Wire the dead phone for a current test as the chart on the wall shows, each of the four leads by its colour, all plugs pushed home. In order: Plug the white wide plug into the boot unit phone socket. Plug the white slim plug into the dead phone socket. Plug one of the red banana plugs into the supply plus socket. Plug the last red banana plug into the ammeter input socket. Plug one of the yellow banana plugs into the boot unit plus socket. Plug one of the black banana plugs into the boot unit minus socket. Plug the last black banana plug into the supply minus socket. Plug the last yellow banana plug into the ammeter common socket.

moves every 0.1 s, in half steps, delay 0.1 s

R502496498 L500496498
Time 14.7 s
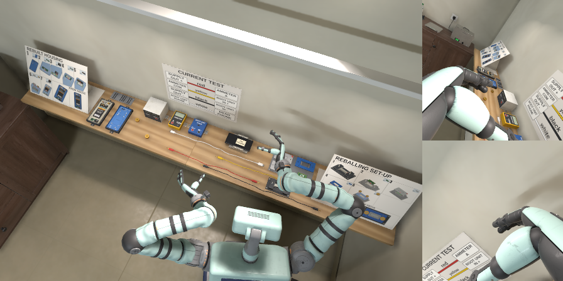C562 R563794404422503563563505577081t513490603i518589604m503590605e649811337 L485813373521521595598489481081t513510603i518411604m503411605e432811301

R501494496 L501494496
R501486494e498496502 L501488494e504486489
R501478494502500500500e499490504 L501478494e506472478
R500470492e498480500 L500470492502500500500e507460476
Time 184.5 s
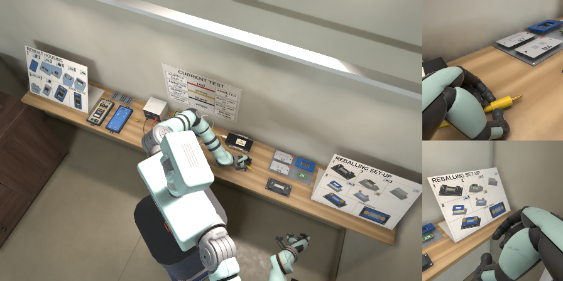C562 R595836316502572569600495503014t514521590i514558592m506536563e540790220 L558903419548581466442500419005t515474590i515451591m505463563e481818447

L498494500i501505498m500500497
L496488501m500500497
L495478503t500496499i500504499
L493470506t500498500i500502500m500500497
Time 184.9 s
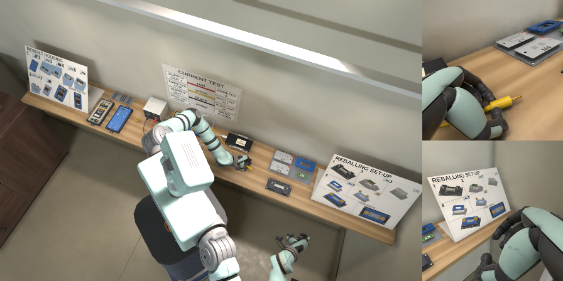C562 R595836316502572569600495503014t514521590i514558592m506536563e540790220 L558902419548581465442499419002t515473590i516453591m505463559e481817447

L489462506
L488454509m500500498
L491464506
Lt500497498i501503498
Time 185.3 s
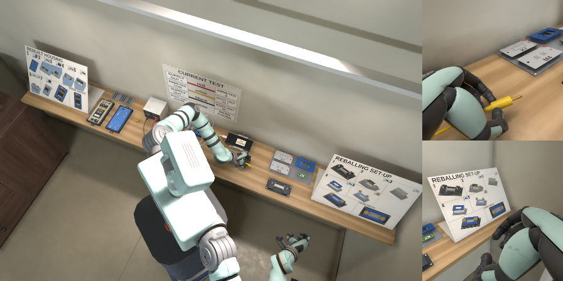C562 R595836316502572569600495503014t514521590i514558592m506536563e540790220 L556894421548581466442500419003t515473590i515452592m506463556e479812452

Lt500498499i500502499
hold
Li500502499
L476482501505506503500t500497499i500503498
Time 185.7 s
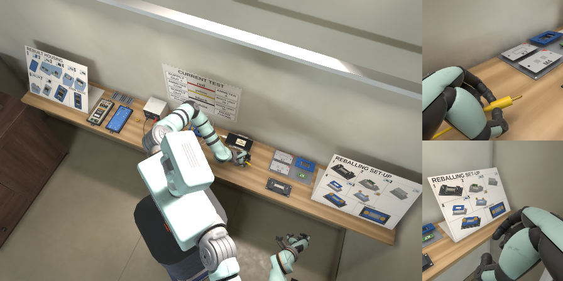C562 R595836316502572569600495503014t514521590i514558592m506536563e540790220 L556893421548581465442499419003t515473590i515452591m506463556e479810453

L445460501510510510500t500496499m500499499
L425450514515512515500t500495498i501505498e480434539
L417450525515512515500t501494498i501506498m500499498e471430539
L416454536516508517500t501493497i501507497
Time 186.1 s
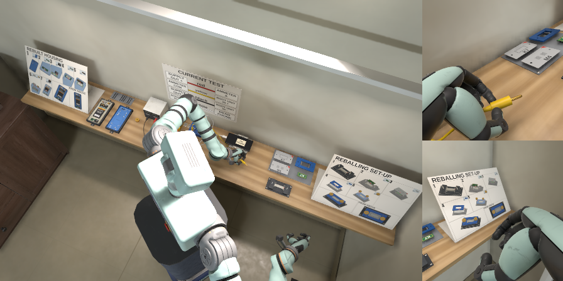C562 R595836316502572569600495503014t514521590i514558592m506536563e540790220 L546886422540586469437501422003t515473590i515452591m506463555e475802459

L415458542516508517500t501492497
L418462546516508517500t501491496i502508495m500500499
L418464548518506517500
L416466550518504519500t501491496
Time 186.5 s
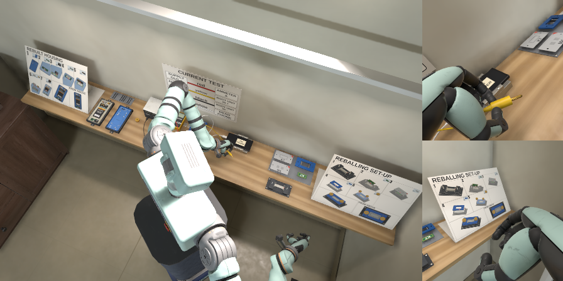C562 R595836316502572569600495503014t514521590i514558592m506536563e540790219 L527878431527594478432503427002t515472590i516453591m506462553e465787465

L417470552518504519500
L419472554520504518500
L420474556523504520500
L420476556523504522500
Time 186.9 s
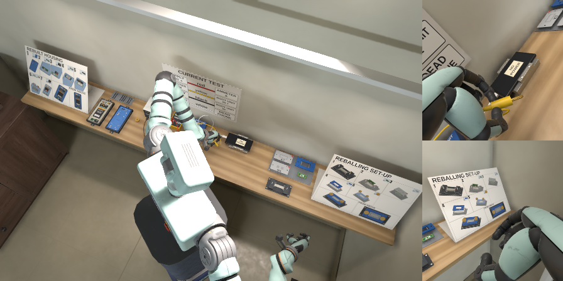C562 R595836316502572569600495503014t514521590i514558592m506536563e540790219 L509871443514599491429504429002t515472590i517453591m506462553e452775468

L420480556523502522500
L420484557525502521500e438474488
L422488557525502523500e436486485
L426492556527502523500e448490486
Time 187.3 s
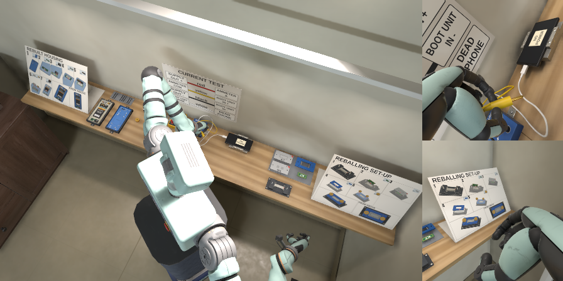C562 R595836316502572569600495503014t514521590i514558592m506536563e540790220 L488867457496599511427505432002t514472590i517453591m506462553e434766465

L431498553529502523500e467496490
L438502548527500523500e480504494
L444506544528500525500e489512498
L450510543530500524500t503491496i500508496e498520502
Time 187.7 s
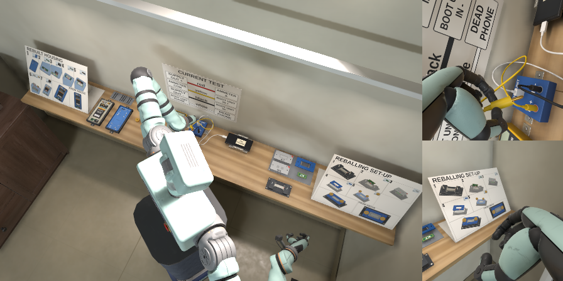C562 R595836316502572569600495503014t514521590i514558592m506536563e540790219 L474867468481594529425506434002t514472590i517453591m506462553e429766463

L457516538529500523500i500507496e509530506
L462522532529500523500i500508496
L466524532529500523500
L473530526529498523500e526556507
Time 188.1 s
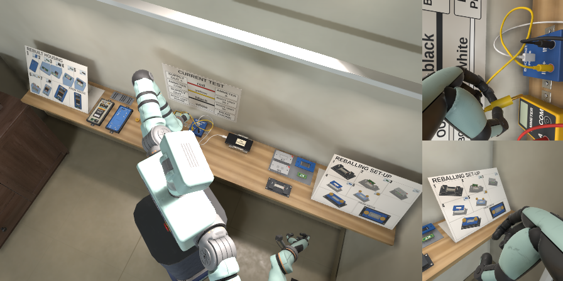C562 R595836316502572569600495503014t514521590i514558592m506536563e540790220 L462871479464578551424506436002t516472590i517453591m506462553e432774465

L478534521527498523500
L481536518527498521500
L488536513524500517500
L493532508517500511500
